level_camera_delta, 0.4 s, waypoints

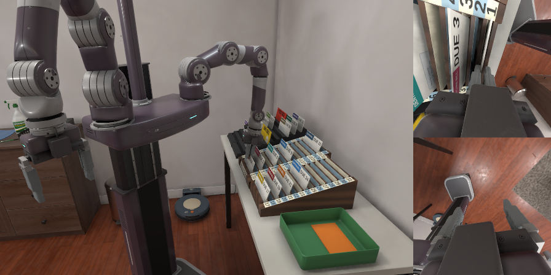R -319 277 467, 0 100 0, -64 0 -77, 94. L 190 580 1173, -18 98 -3, -98 -18 -6, 11. Base. Camera 671, -2 37 93, 100 5 0

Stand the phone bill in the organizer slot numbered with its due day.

R500500500 L497456511500500499509 B500500500
